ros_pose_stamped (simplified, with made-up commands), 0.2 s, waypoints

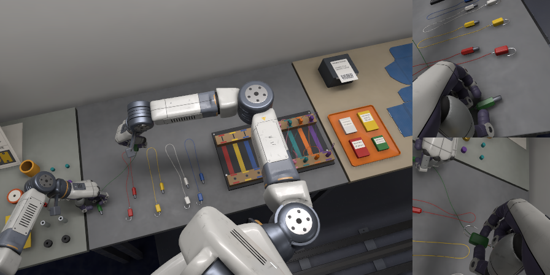R 555 -4 967, -10 -25 -96, 61 75 -26, 4, tips 18 33 106, 18 60 108, 7 44 66, -10 42 59, -21 41 53. L 487 218 816, -31 5 -95, 2 100 4, 9, tips 17 -30 107, 17 -65 108, 6 -43 74, -10 -40 66, -22 -40 59. Base. Camera 43 20 1936, 39 -23 -89, -49 -87 0
right_pose: {position: {x: 0.5553, y: -0.0037, z: 0.9674}, orientation: {x: -0.328, y: -0.935, z: 0.135, w: 0.009}}
right_gripper: {position: 0.0044}
right_thumb: {thumb_x: 0.0176, thumb_y: 0.0325, thumb_z: 0.1064}
right_index: {index_x: 0.0182, index_y: 0.0597, index_z: 0.1075}
right_middle: {middle_x: 0.0067, middle_y: 0.0441, middle_z: 0.0656}
right_ring: {ring_x: -0.0099, ring_y: 0.0417, ring_z: 0.0586}
right_little: {little_x: -0.0213, little_y: 0.0407, little_z: 0.0531}
left_pose: {position: {x: 0.4866, y: 0.2180, z: 0.8163}, orientation: {x: -0.008, y: -0.988, z: -0.022, w: 0.156}}
left_gripper: {position: 0.0093}
left_thumb: {thumb_x: 0.0172, thumb_y: -0.0297, thumb_z: 0.1065}
left_index: {index_x: 0.0175, index_y: -0.0649, index_z: 0.1079}
left_middle: {middle_x: 0.0065, middle_y: -0.0430, middle_z: 0.0737}
left_ring: {ring_x: -0.0097, ring_y: -0.0402, ring_z: 0.0657}
left_little: {little_x: -0.0215, little_y: -0.0395, little_z: 0.0593}
base: {forward: 0.0000, left: 0.0000, turn_left: 0.000}

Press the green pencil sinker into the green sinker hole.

right_pose: {position: {x: 0.5551, y: -0.0037, z: 0.9676}, orientation: {x: -0.328, y: -0.935, z: 0.135, w: 0.009}}
right_gripper: {position: 0.0021}
right_thumb: {thumb_x: 0.0176, thumb_y: 0.0332, thumb_z: 0.1048}
right_index: {index_x: 0.0193, index_y: 0.0566, index_z: 0.1067}
right_middle: {middle_x: 0.0067, middle_y: 0.0442, middle_z: 0.0652}
right_ring: {ring_x: -0.0101, ring_y: 0.0422, ring_z: 0.0580}
right_little: {little_x: -0.0209, little_y: 0.0407, little_z: 0.0527}
left_pose: {position: {x: 0.4845, y: 0.2148, z: 0.8016}, orientation: {x: -0.008, y: -0.988, z: -0.022, w: 0.154}}
left_gripper: {position: 0.0095}
left_thumb: {thumb_x: 0.0172, thumb_y: -0.0297, thumb_z: 0.1066}
left_index: {index_x: 0.0168, index_y: -0.0652, index_z: 0.1078}
left_middle: {middle_x: 0.0065, middle_y: -0.0431, middle_z: 0.0739}
left_ring: {ring_x: -0.0097, ring_y: -0.0395, ring_z: 0.0656}
left_little: {little_x: -0.0217, little_y: -0.0397, little_z: 0.0589}
